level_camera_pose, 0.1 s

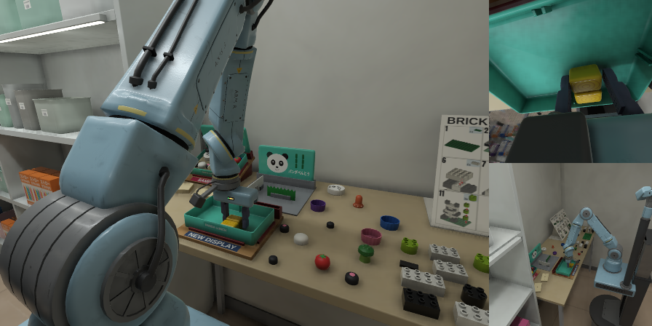R -50 331 594, 0 100 1, 89 0 -46, 44. Base. Camera 367, -1 30 95, 100 3 0
R488583399500600501589500454044 B500500500

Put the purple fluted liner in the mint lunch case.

R487582399500600501589500454054
